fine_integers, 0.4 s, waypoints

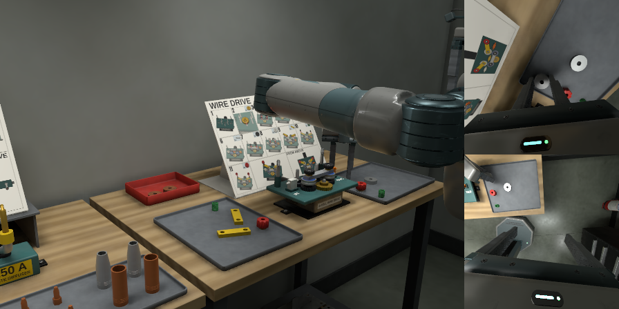R 434 -350 320, 0 0 -100, 0 -100 0, 128. L 605 -42 27, -1 0 -100, -61 -80 0, 39. Base. Camera -433 881 499, 85 -44 -29, -46 -89 1
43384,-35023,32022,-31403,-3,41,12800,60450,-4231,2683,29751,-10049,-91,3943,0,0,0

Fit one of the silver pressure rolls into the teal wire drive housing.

43334,-35033,32054,-31413,-15,19,12800,59518,-1668,13253,31065,-4681,-71,2955,-4,-4,2
